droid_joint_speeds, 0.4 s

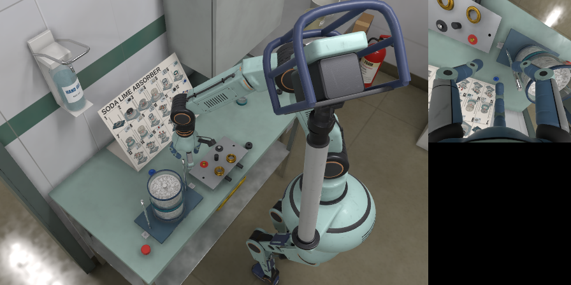R joints -34 13 106 -6 53 -48, 365 247 197, 0 1 -100, 10 100 1, 53, tips 0 -42 147, 28 16 147, -26 15 147. Torso joints 247. Base. Camera -167 767 1283, 37 -47 -80, -78 -62 0

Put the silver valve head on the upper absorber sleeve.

[0.40, -0.04, 0.49, 0.03, -0.48, 0.25, 0.77, 0.000, 0.020, -0.005, -0.019, -0.011, -0.006, 0.020, -0.013, -0.006, 0.000, 0.000, 0.000, 0.000]
